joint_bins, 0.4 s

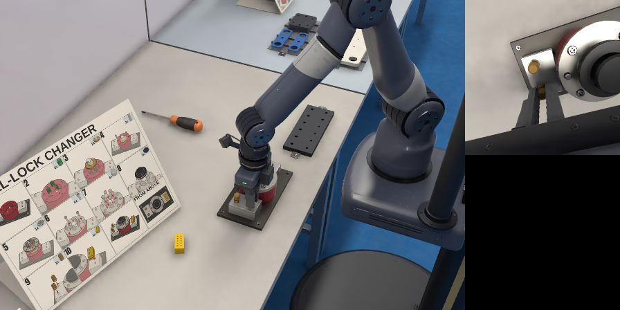R joints -43 36 100 0 43 44, 354 275 62, 0 0 -100, -1 -100 0, 12. Torso joints 534. Base. Camera 5 1190 1069, 30 -69 -66, -91 -40 0

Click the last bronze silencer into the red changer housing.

128 129 128 128 127 128 52 128 128 128 128
